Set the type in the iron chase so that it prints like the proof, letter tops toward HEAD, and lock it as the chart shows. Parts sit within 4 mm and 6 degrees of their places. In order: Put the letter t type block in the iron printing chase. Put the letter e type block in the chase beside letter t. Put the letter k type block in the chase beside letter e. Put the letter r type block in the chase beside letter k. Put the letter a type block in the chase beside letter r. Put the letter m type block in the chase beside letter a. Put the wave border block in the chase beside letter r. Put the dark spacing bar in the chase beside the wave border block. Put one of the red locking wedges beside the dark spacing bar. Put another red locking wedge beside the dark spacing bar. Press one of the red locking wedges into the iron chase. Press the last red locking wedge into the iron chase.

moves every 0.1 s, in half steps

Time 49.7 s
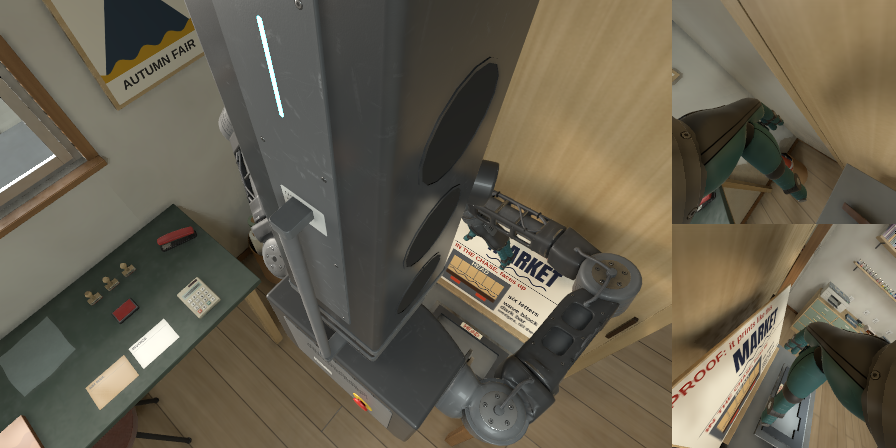C558 R586752385499600500579501439096t515488623i521606624m504606625r487607622e616687328 L507751469502600501532500405096t515512623i521394624m504394625r487393622e436660425

hold
L506492495
L517478485
L529460473
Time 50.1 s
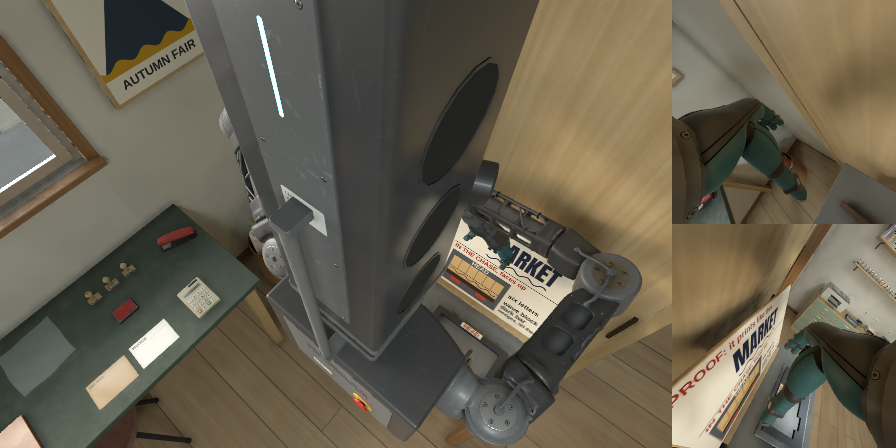C558 R586752385499600500579501439096t515488623i521606624m504606625r487607622e616687328 L509748467502600501532500405096t515512623i521394624m504394625r487393622e437659425

L540446464
L551432454
L560420448
L558422449e532468488
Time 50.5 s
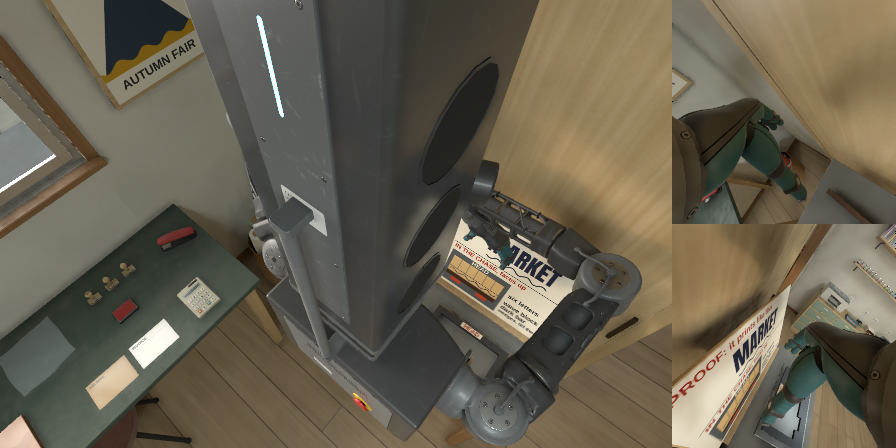C558 R586752385499600500579501439096t515488623i521606624m504606625r487607622e616687328 L520734457502600501532501405096t515512623i521394624m504394625r487393622e443652422

L550432455e525486497
L538450467e520492500
L528464476e515496500
L517478485e508502503
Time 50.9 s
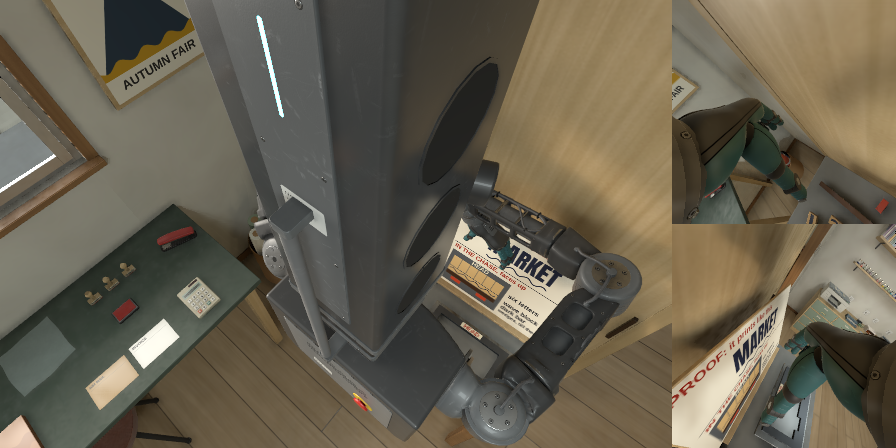C558 R586752385499600500579501439096t515488623i521606624m504606625r487607622e616687328 L527724451501600501532500405096t515512623i521394624m504394625r487393622e447649421

hold
hold
hold
hold
R500496500 L500496500
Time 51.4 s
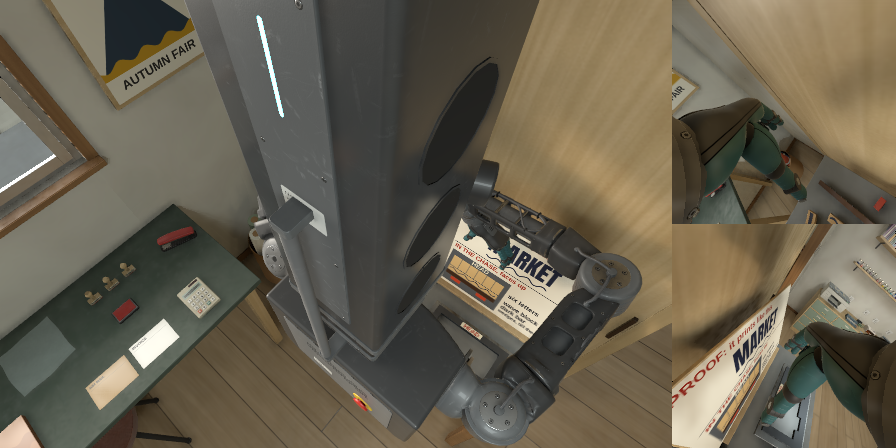C558 R586752385499600500579501439096t515488623i521606624m504606625r487607622e616687328 L528724450501600501532500405096t515512623i521394624m504394625r487393622e447650422

R500484500e500486500 L500486500e500486500
R500470500e500470500 L500470500e500470500
R501456502e500456500 L500456500e500456500
R500448500e500450500 L500446500e497452499
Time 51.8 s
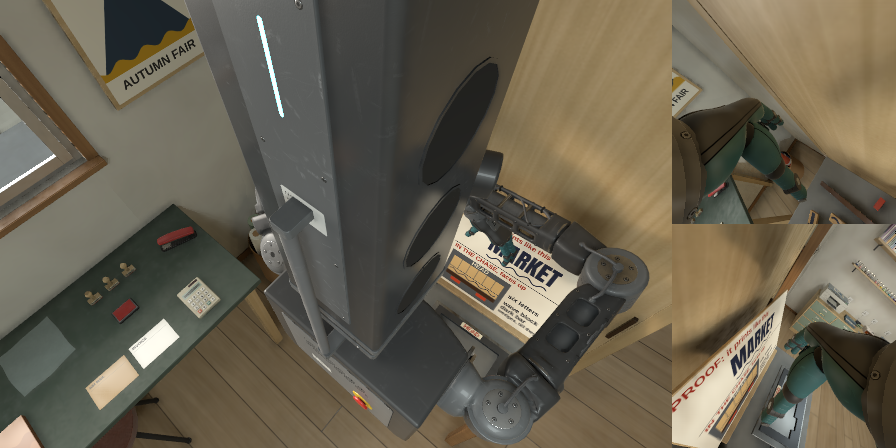C558 R586745385499600500579501439096t515488623i521606624m504606625r487607622e616681328 L528717450501600501532500405096t515512623i521394624m504394625r487393622e447644422

R500442500e500448500 L500444500e497450497
R500450500e500452500 L500450500e499454498
R500456500e500458500 L500456500e500456500
R500460500e500458500 L500458500e500456500
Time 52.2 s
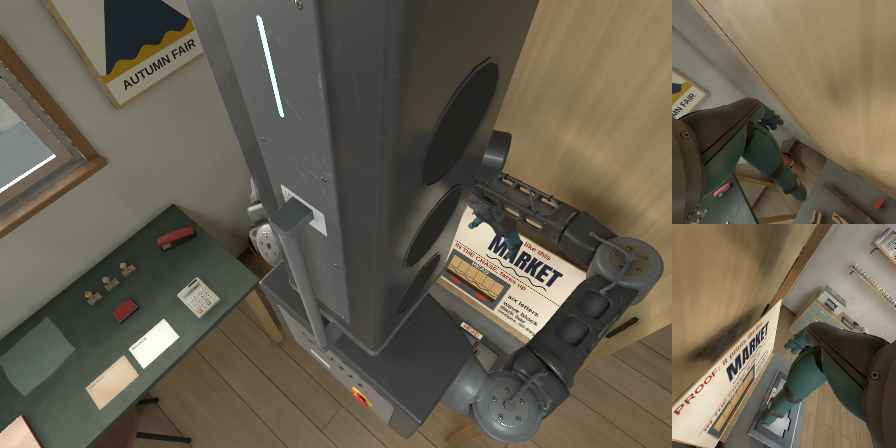C558 R586734385499600500579501439096t515488623i521606624m504606625r487607622e616671328 L528706450501600501532500405096t515512623i521394624m504394625r487393622e447635421

R500456500e500456500 L501456502e500456500
R500456500e500456500 L500458500e500456500
R500456500e500456500 L500456500e500456500
R500458500e500458500 L500458500e500456500
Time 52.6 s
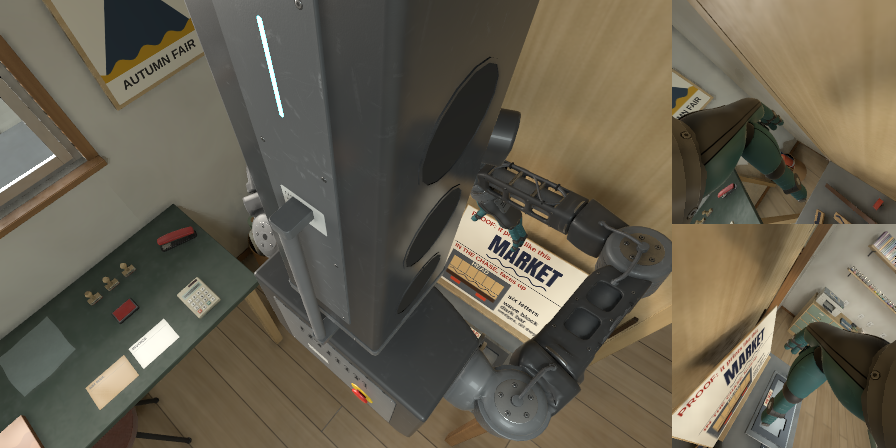C558 R587726385499600500579501439096t515488623i521606624m504606625r487607622e616662328 L528697450501600501532500405096t515512623i521394624m504394625r487393622e447626421

R500464500e500460500 L500462500e501458502
R500474500e501466502 L500474500e502464504
R500488500 L500488500e502480504
hold
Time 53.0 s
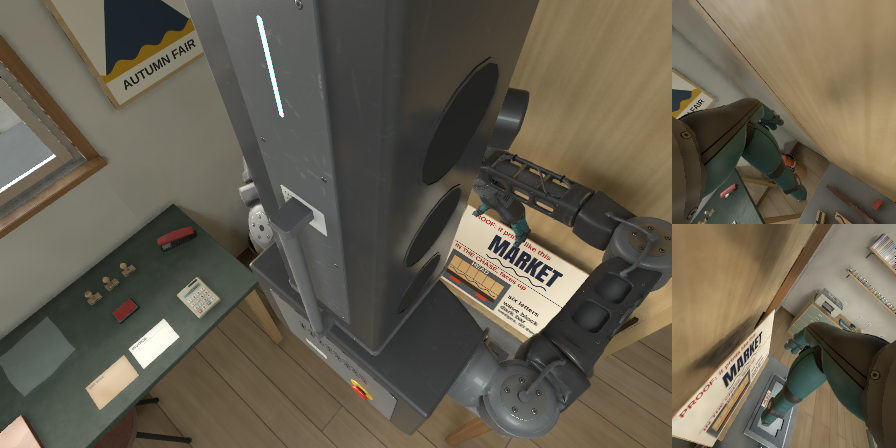C558 R586721385499600500579501439096t515488623i521606624m504606625r487607622e616656328 L528693451501600501532500405096t515512623i521394624m504394625r487393622e447618422

hold
hold
L500498500
hold
B500505501
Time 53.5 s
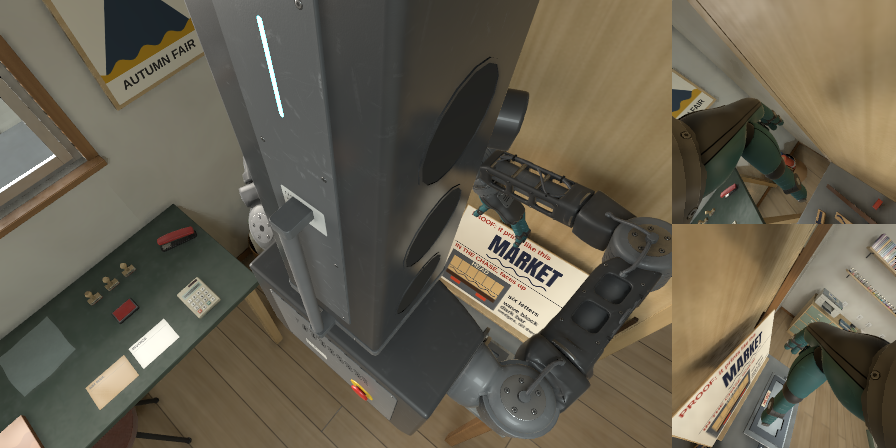C558 R586721385499600500579501439096t515488623i521606624m504606625r487607622e616656328 L528693450501600501532500405096t515512623i521394624m504394625r487393622e447619422

B500513503
B500523506
B500532508
B500541510
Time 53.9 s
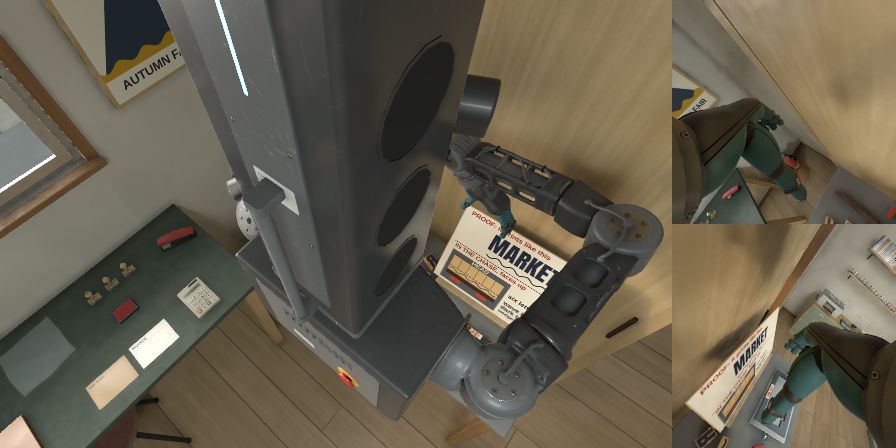C558 R578721393499600500580501440096t515488623i521606624m504606625r487607622e610656335 L518693458501600501534500406096t515512623i521394624m504394625r487393622e440619426

B501549512
B501556515
B502562516
B503566517
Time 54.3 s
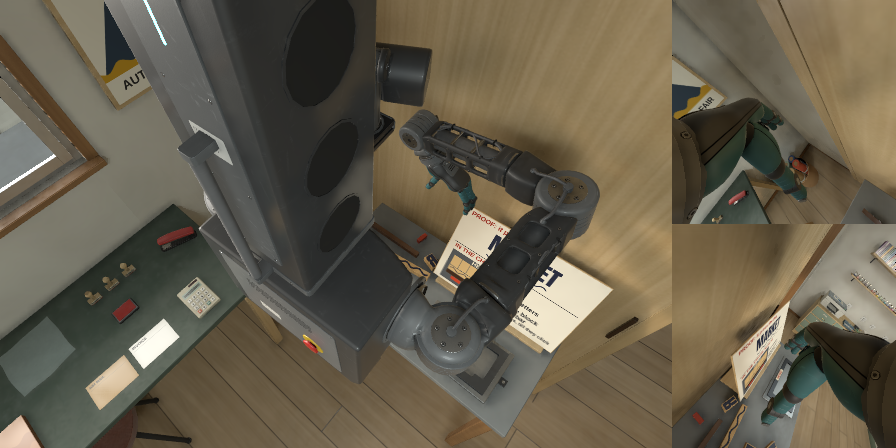C558 R556721412499600500583501444096t515488623i521606624m504606625r487607622e592656354 L494693474501600501538500407096t515512623i521394624m504394625r487393622e419619439

B504570518
B504572519
B506574519
B507573518
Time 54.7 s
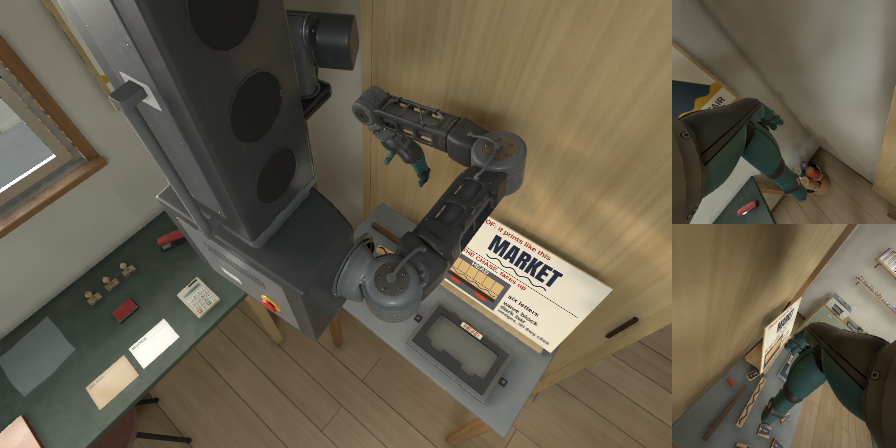C558 R530721436499600500586501448096t515488623i521606624m504606625r487607622e568656379 L464693495501600501542500409096t515512623i521394624m504394625r487393622e391619455

B508572518
B508568517
B508564517
B508559515
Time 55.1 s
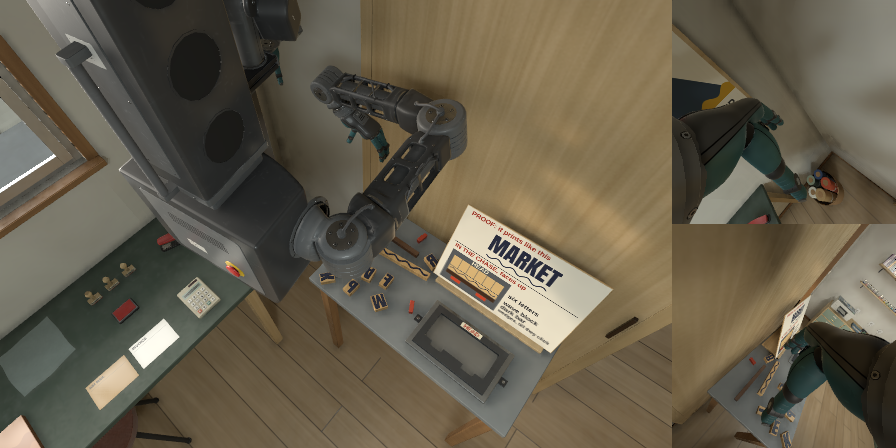C558 R504721458499600500588501453096t515488623i521606624m504606625r487607622e545656404 L436693513501600501547500412096t515512623i521394624m504394625r487393622e364619470

B509552514
B508545512
B506537510
B505528507
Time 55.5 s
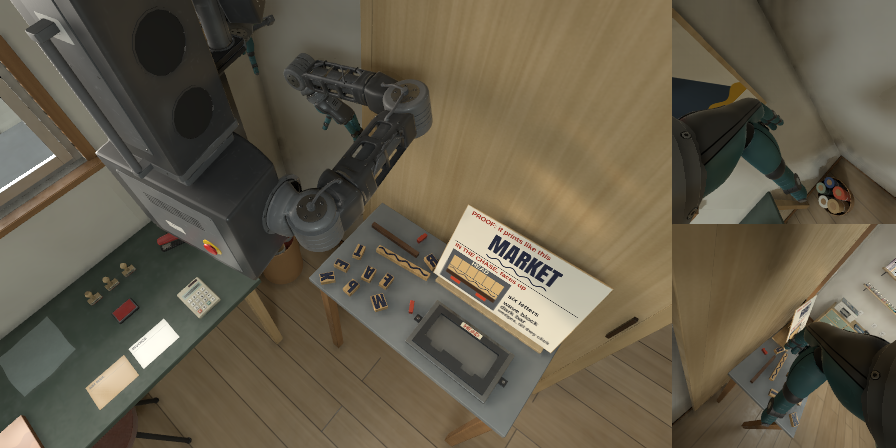C558 R488721472499600500590501456096t515488623i521606624m504606625r487607622e529656421 L417693525501600501550500413096t515512623i521394624m504394625r487393622e346619481

B504519504
B502509502
hold
hold
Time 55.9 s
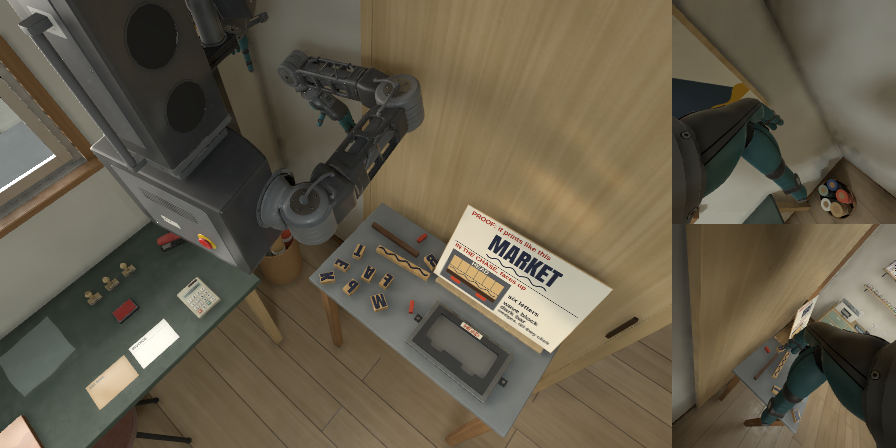C558 R485721475499600500590501456096t515488623i521606624m504606625r487607622e525656425 L414693528501600501550500413096t515512623i521394624m504394625r487393622e341619484

hold
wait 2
Rm500497500
Ri498500500m500480498r500487501
Ri496500500m501453483r500460494
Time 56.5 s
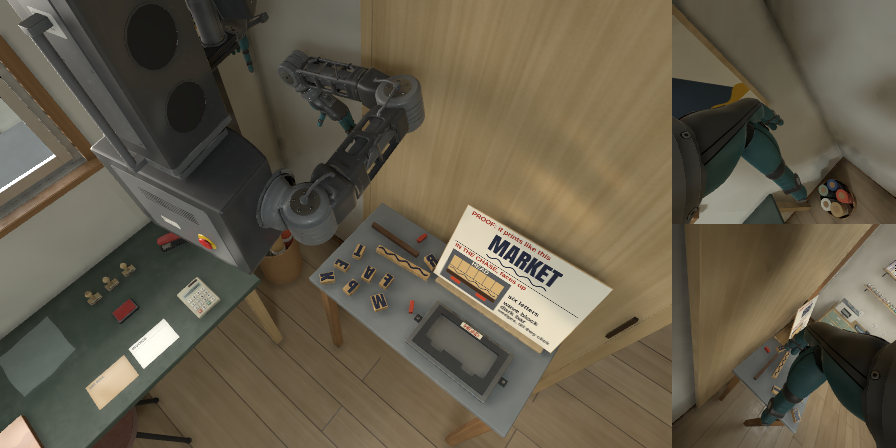C558 R485721475499600500590501456096t515488623i521606624m504599625r487603622e525656425 L414693527501600501550500414096t515512623i521394624m504394625r487393622e341619484

Ri495500500m502445459r502440468
Rm502462455r503450451
Ri498500500m501486469r503477454
hold
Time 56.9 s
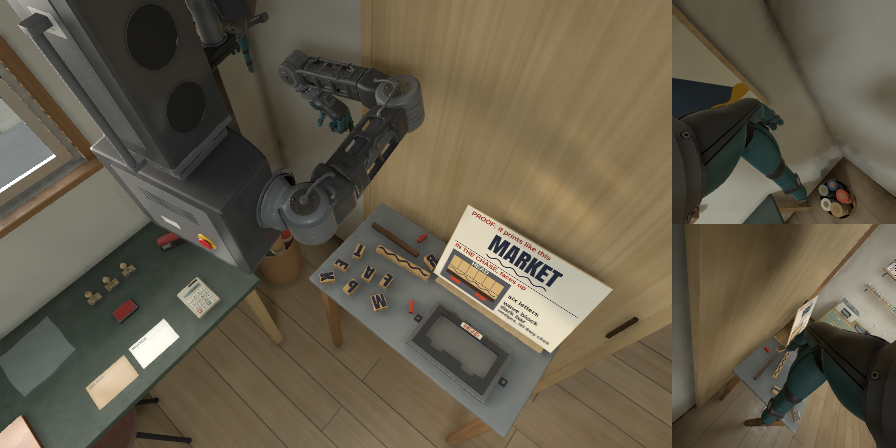C558 R485721475499600500590501456071t515488623i516604624m506544579r490540575e525656425 L414693528501600501550500414096t515512623i521394624m504394625r487393622e341619484

Rm500500496
hold
R502510490500496500500e505494496
R504526476500490500500t500502501i500498501e510482489
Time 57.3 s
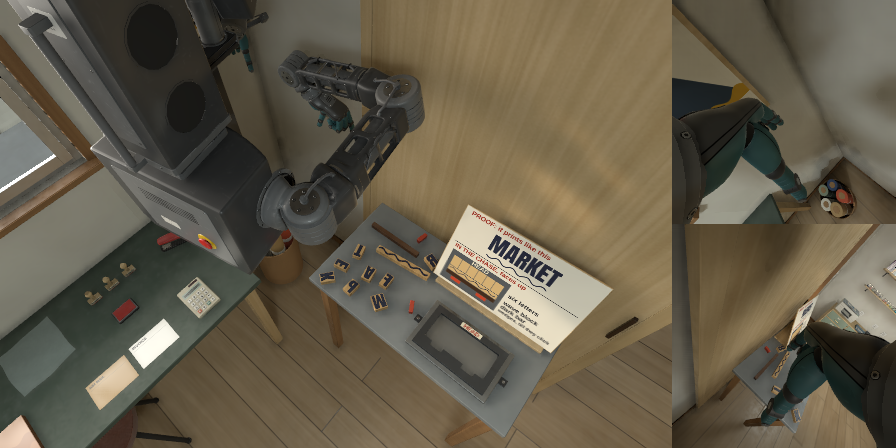C558 R485722474499600500590501457072t515488623i515606624m506544575r490540567e525655425 L414693528501600501550500414096t515512623i521394624m504394625r487393622e341619484

R508546456498484501500t500512501i500489501e512468483
R512562441496482502500i500488501e509458482
R517578428495482503500t500513501i500487500e514478483
R520590420491486504500i500495500e526510479
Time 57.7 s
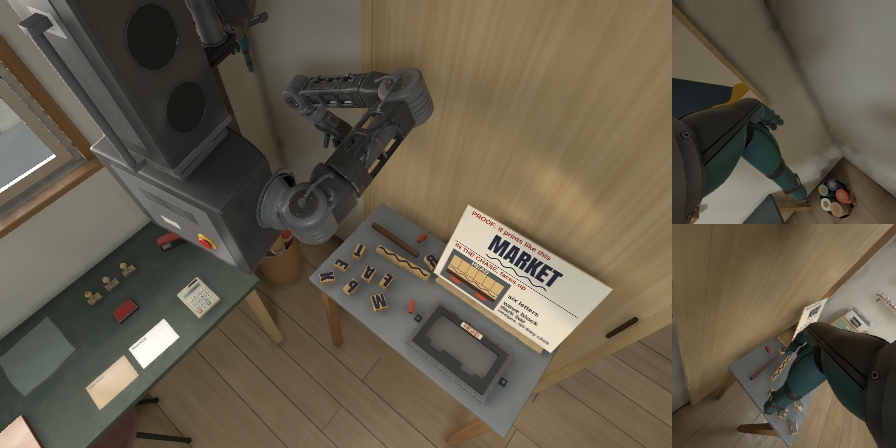C558 R488734463499600498595501468052t515501626i515592625m506544575r490540567e528649421 L414693528501600501550500414096t515512623i521394624m504394625r487393622e341619484

R522600415486492504500t500506499i500494500
R525600416486502504500t500503500i500491500m500500499r500500499
R527604419483514506500t500498500i500498500e532572479
R528606423480526509500t500506500i500493500
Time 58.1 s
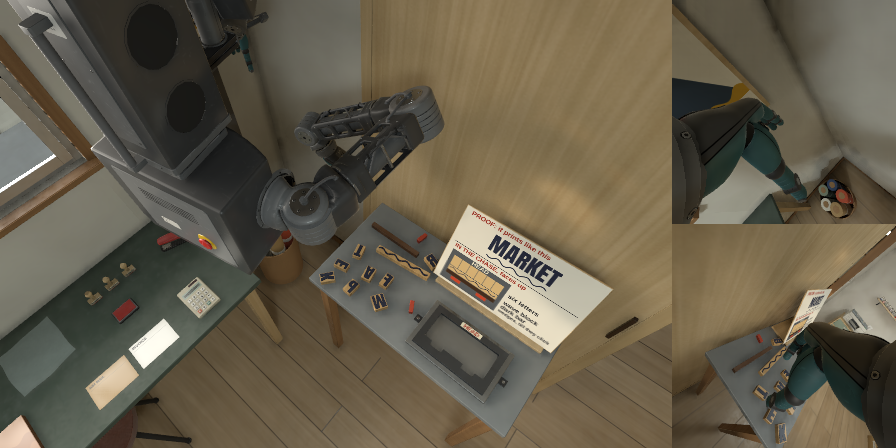C558 R493754446495599489594501467044t515505625i515584625m506544574r490540566e534660417 L414693528501600501550500414096t515512623i521394624m504394625r487393622e341619484

R529606429476538511500t500502499i500503500
R531604435475550514500m500500501
R532594445475560518500t500499500
R531584453478562519500
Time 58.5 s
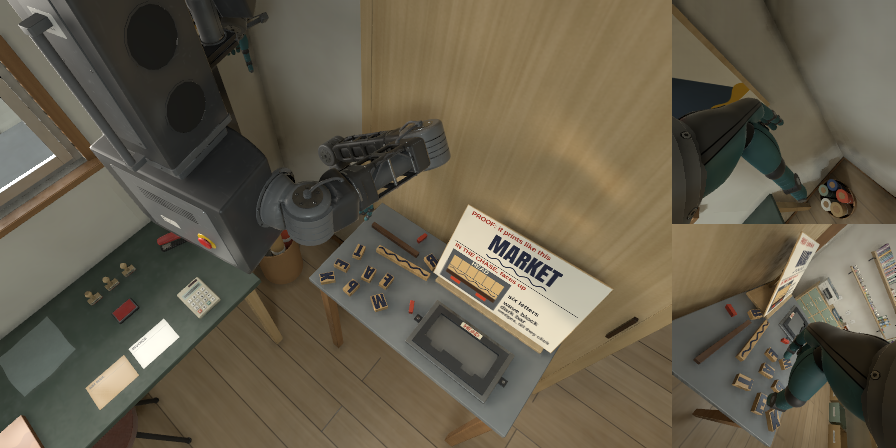C558 R498775432479595476578501438043t515507624i515586625m506544574r490540566e540676410 L414693527501600501550500414096t515512623i521394624m504394625r487393622e341618484

R529572462481562520500
R524566467484564523500e521548451
R523560474489564523500
R522556476491564524500
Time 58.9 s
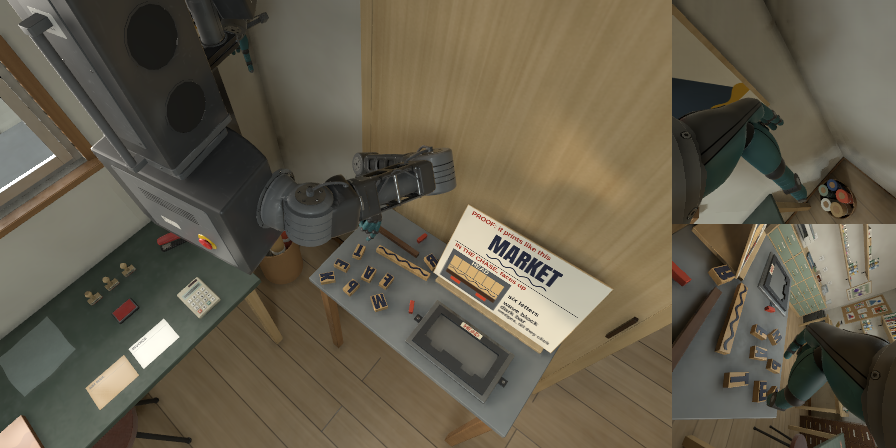C558 R502789425455587479543501410043t515507625i515586625m506544575r490540566e544687400 L414693528501600501550500413096t515512623i521394624m504394625r487393622e341619483

R520552477494564525500
R519550478496566524500
R516550482500566524500
R514548483502564523500
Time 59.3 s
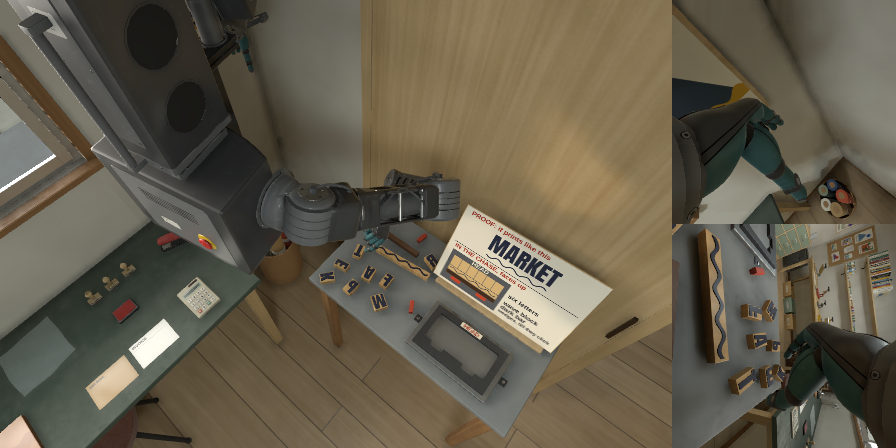C558 R505799422436577502497500400043t515507625i515587625m506544575r490540566e547696387 L414693528501600501550500414096t515512623i521394624m504394625r487393622e341619483

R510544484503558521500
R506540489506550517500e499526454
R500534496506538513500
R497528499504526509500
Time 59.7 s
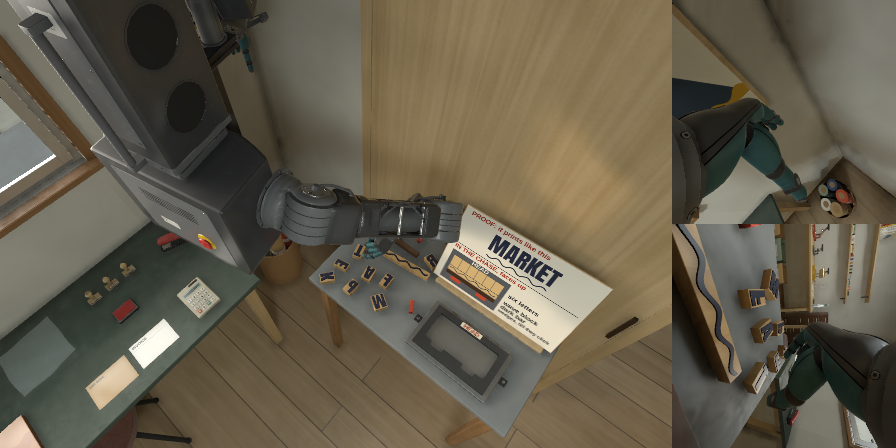C558 R507807421432568528462500407043t515507625i515587625m506544575r490540566e547702377 L414693528501600501550500414096t515512623i521394624m504394625r487393622e341619484

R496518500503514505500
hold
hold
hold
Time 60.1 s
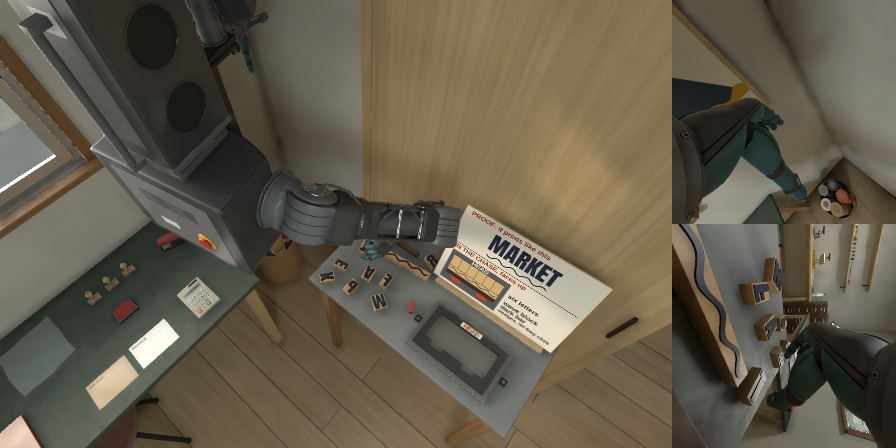C558 R506809421433566533456500410043t515507625i515587625m506544575r490540566e546704376 L414693528501600501550500414096t515512623i521394624m504394625r487393622e341619484

R500500500
hold
hold
R479496497
R455492492500502500500
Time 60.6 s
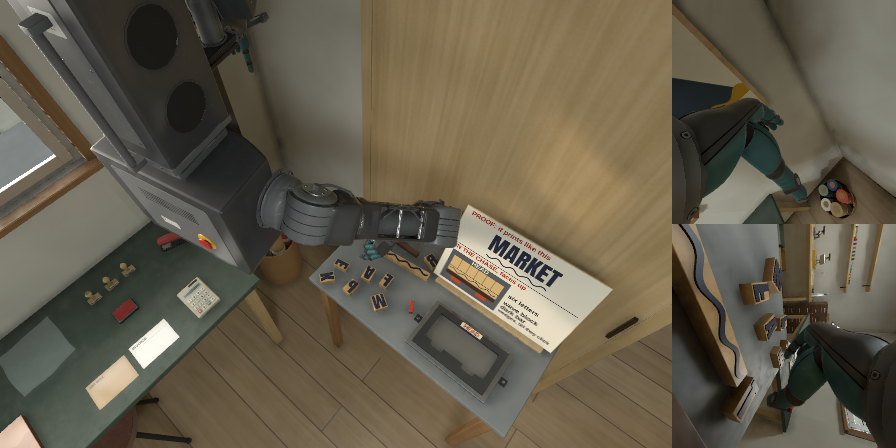C558 R505809421433566533456500410043t515507625i515587625m506544575r490540566e546704376 L414693528501600501550500414096t515512623i521394624m504394625r487393622e341619484

R429492489500504500500
R428494492500506500500
R490498511500506500500
R570500532499506498500
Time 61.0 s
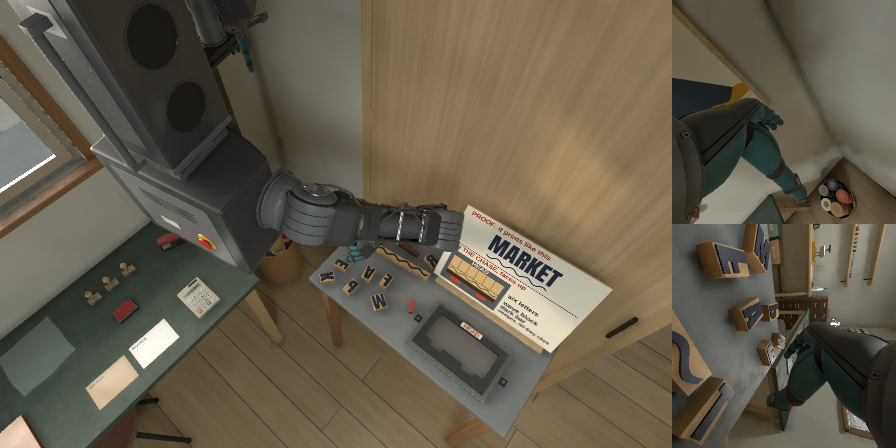C558 R494808420434566535453500412043t515507625i515587625m506544575r490540566e547704373 L414693527501600501550500414096t515512623i521394624m504394625r487393622e341619484

R604502540
R589504531500502500500
R563506522
R545506517500502500500e491506524
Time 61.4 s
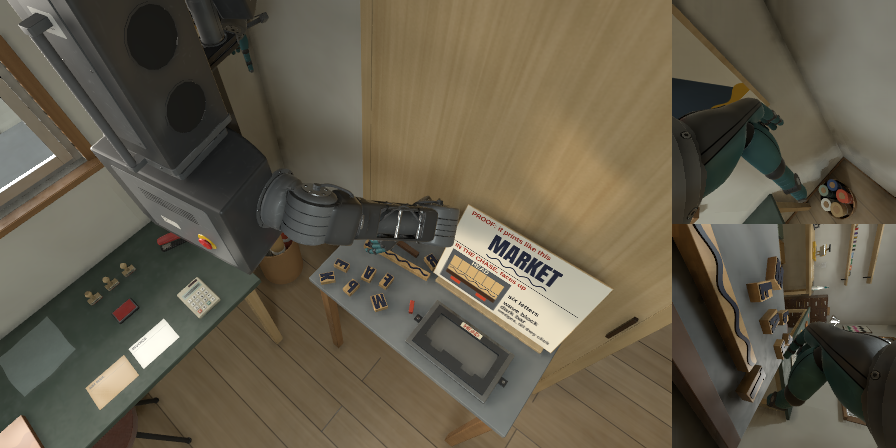C558 R513809427435567536451500413043t515507625i515587625m506544575r490540566e545706378 L414693528501600501550500414096t515512623i521394624m504394625r487393622e341619484

R522504510
hold
hold
hold
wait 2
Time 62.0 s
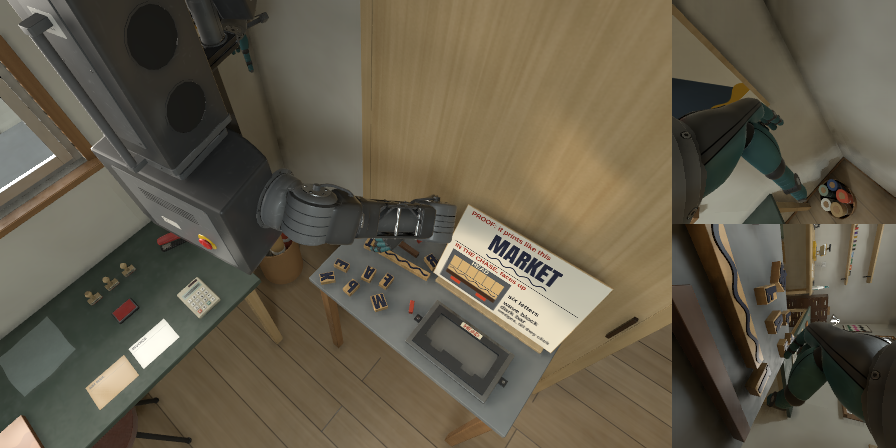C558 R515809428435567537451500413043t515507625i515587625m506544575r490540566e544706380 L414693528501600501550500414096t515512623i521394624m504394625r487393622e341619483

hold
R489518505
R478536510
R471544513500498500500
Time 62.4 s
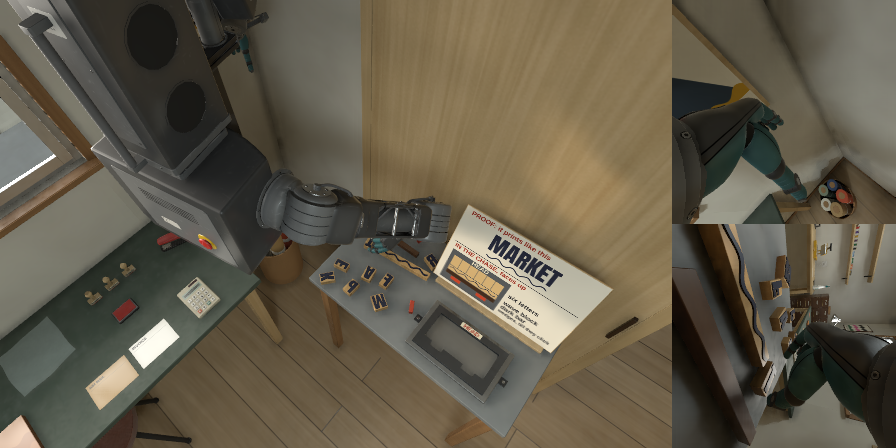C558 R512814430435567536451500413043t515507625i515587625m506544575r490540566e542709382 L414693528501600501550500414096t515512623i521394624m504394625r487393622e341619484

R477540513t500505500i500493500
R484530512t500511500i500487500
R487522506i500488500
R494510505t500510500i500495500
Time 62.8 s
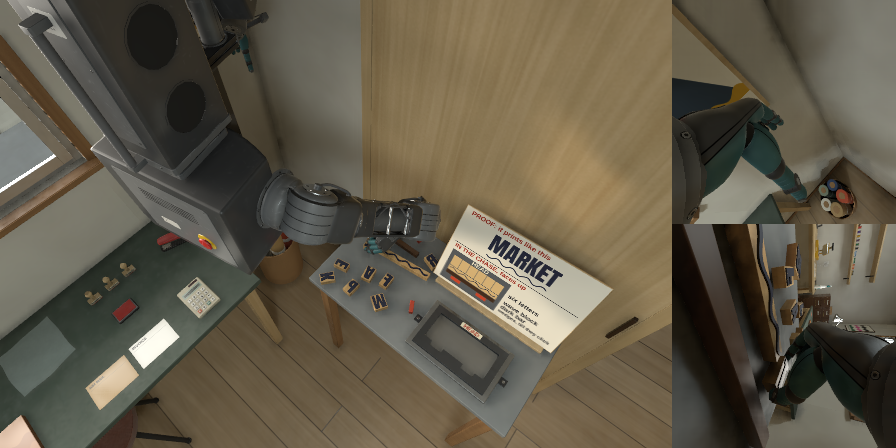C558 R509820431435567536452500412031t515515625i515577625m506544575r490540566e536714386 L414693528501600501550500414096t515512623i521394624m504394625r487393622e341619483

R498504501t500500499i500497500m500500499
Rt501507499i501490499m500499497r500501498
Rt502513498i502483497m500500497r500500497
Rt502515498i502483497m500500497r500500497
Rt502519497i502481496m500500497r500500497
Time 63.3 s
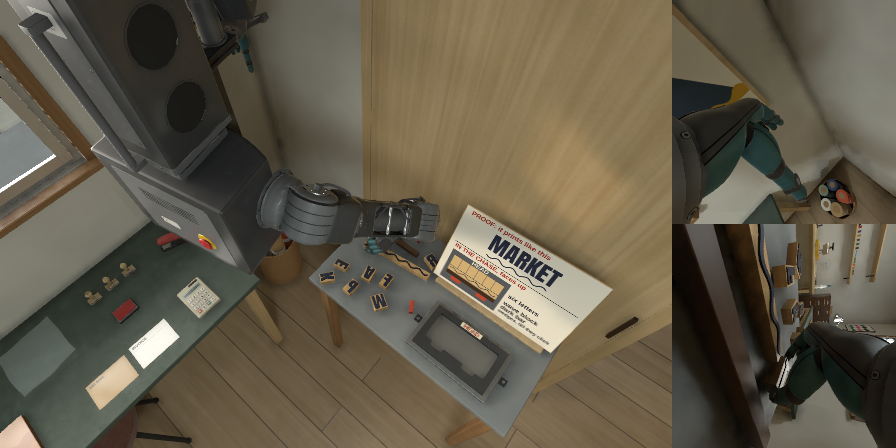C558 R509820432435567536452500412030t515515624i516575625m506544571r490540563e536714386 L414693528501600501550500414096t515512623i521394624m504394625r487393622e341619483

Rm500500497r500500497
Rm500500497r500500497
Rm500500497r500500497
hold
R500498500m500500497r500501498
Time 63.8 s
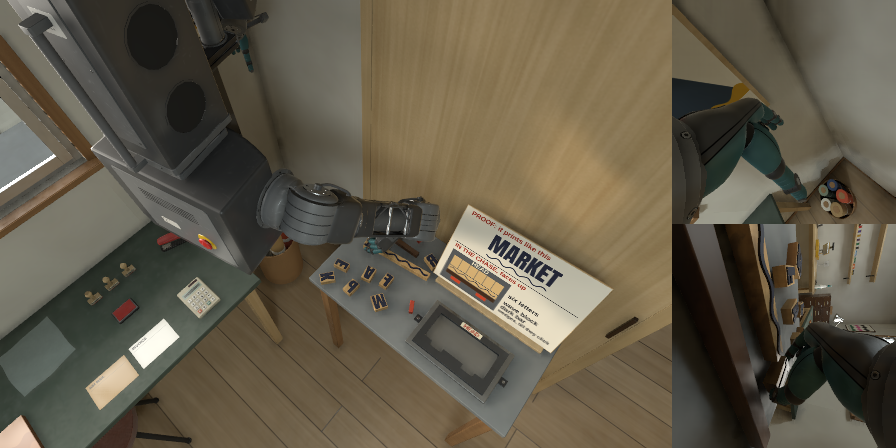C558 R509820432435567536452500412029t515515624i515575625m506544567r490540559e536714386 L414693528501600501550500414096t515512623i521394624m504394625r487393622e341619483

R500482500
R500466496m500500497r500501498
R496452478500496500500
R490448450500490500500m500501498r500501499e547448454
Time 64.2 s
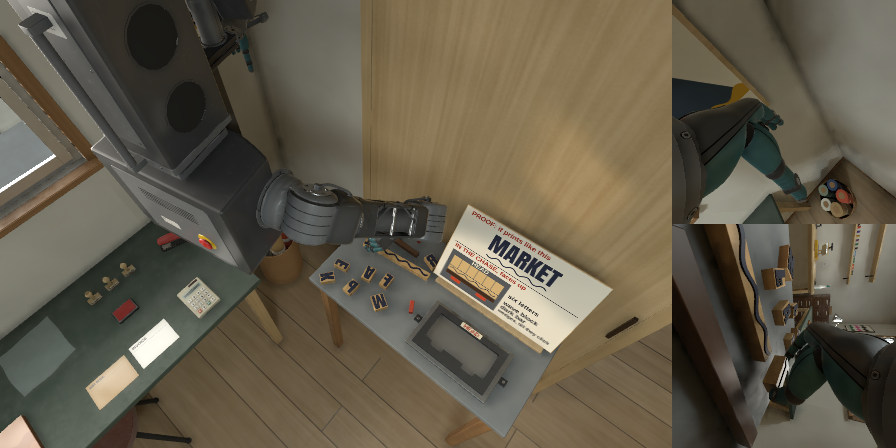C558 R509814430435567535452500412030t515515624i515575625m506544563r490541556e541710382 L414693528501600501550500414096t515512623i521394624m504394625r487393622e341619483

R489452415500478500500e545444446
R493460391500464500500e537450447
R503468384499448503500e525460460
R516474391499436503500e517468479
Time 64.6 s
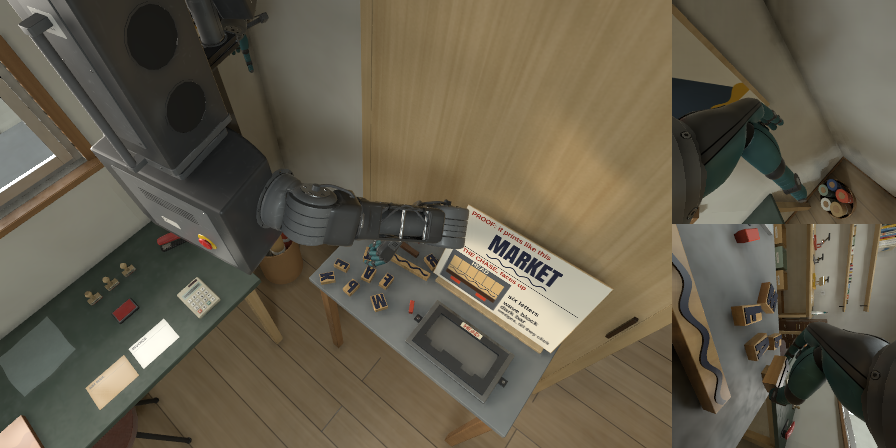C558 R508805409428567520474501403030t515515624i515575625m506545562r490542556e549699372 L414693527501600501550500413096t515512623i521394624m504394625r487393622e341619484

R527482406498430501500e510476498
R533488419498428501500e506480513
R537492432498428501500
R539494442498428501500
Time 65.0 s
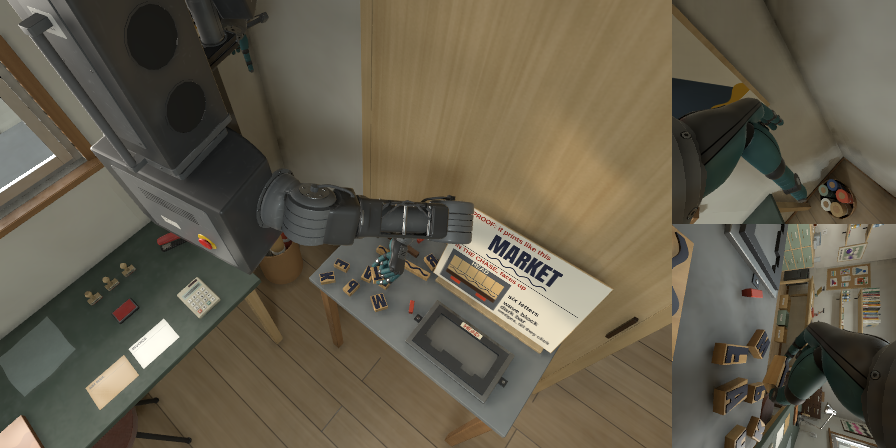C558 R514802390427567484523501403030t515515624i515575625m506545562r490542556e551695372 L414693528501600501550500414096t515512623i521394624m504394625r487393622e341619484

R542496448500428500500e500498504
R542496452500428500500e501498502
R543496456499430498500e500502496
R543498460499428498500e501502493
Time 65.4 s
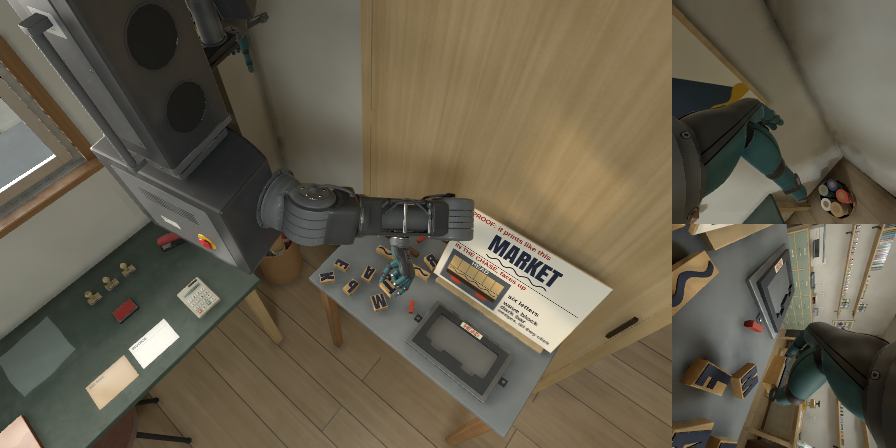C558 R523801379444567451567501426030t515515624i515575625m506545562r490542556e551694373 L414693528501600501550500414096t515512623i521394624m504394625r487393622e341619484

R544500462499428498500e500502491
R545502464499428498500e501504482
R545500464497430499500e502502475
R542502463498430501500e501504464
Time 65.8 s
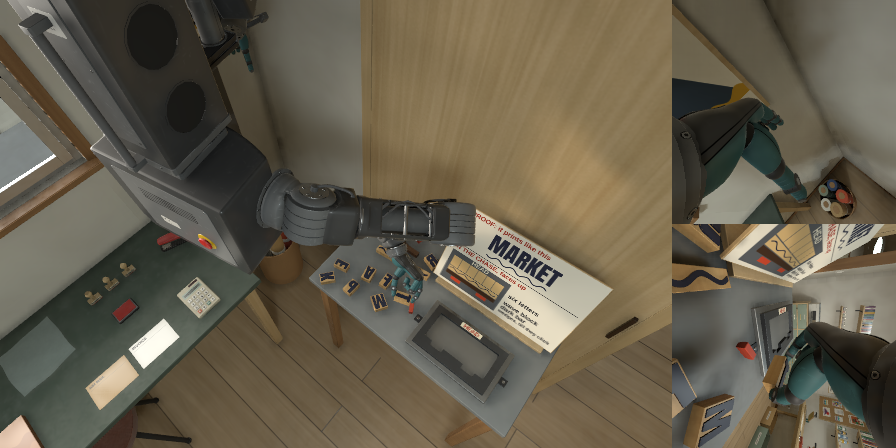C558 R534801370475566430594501467030t515515624i515575625m506545562r490542556e552694369 L414693528501600501550500414096t515512623i521394624m504394625r487393622e341619484

R544502466500430500500e501504451
R546504466500430500500e500502443
R548504465499430498500e498502433
R548506465499430498500e496496420
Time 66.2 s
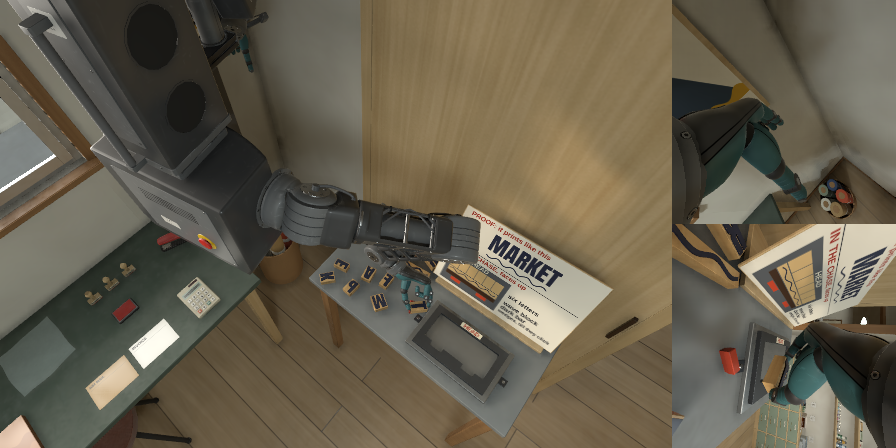C558 R545802363511566426599502516030t515515624i515575625m506545562r490542556e552694358 L414693528501600501550500414096t515512623i521394624m504394625r487393622e341618484

R548508465502428499500e494490417
R548508465502430499500e492482416
R543510469500438500500e490482425
R537512474500450500500e488486441
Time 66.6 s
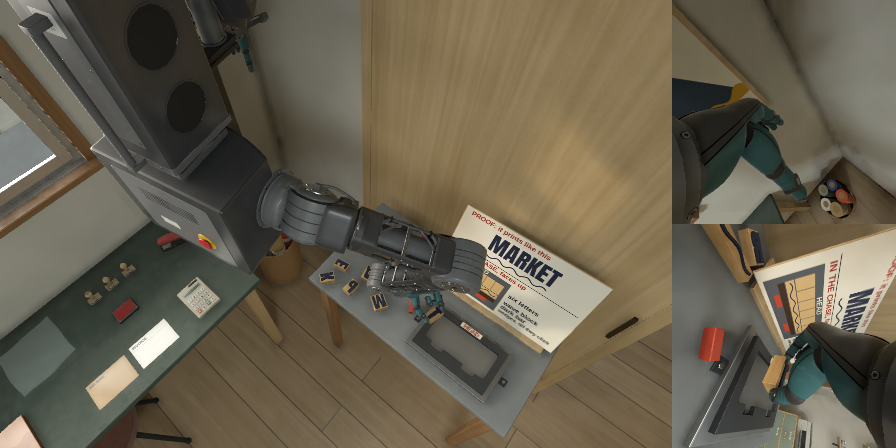C558 R555804357544567440580502560030t515515624i515575625m506545562r490542556e551692341 L414693527501600501550500413096t515512623i521394624m504394625r487393622e341619484

R529514482500462500500e492492464
R520516486500474500500e494496478
R510512493502486499500e495504489
hold
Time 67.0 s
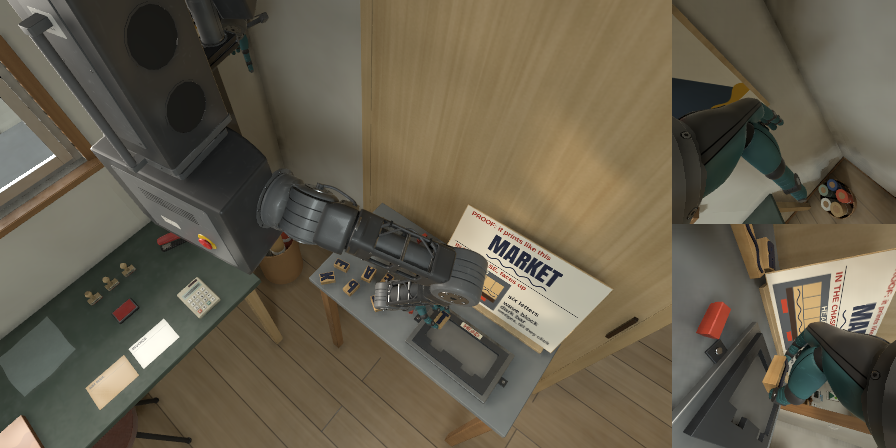C558 R560806355555567450567501575030t515515624i515575625m506545562r490542556e549691336 L414693527501600501550500414096t515512623i521394624m504394625r487393622e341619484

hold
hold
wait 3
R507506501502498499500
R512514501
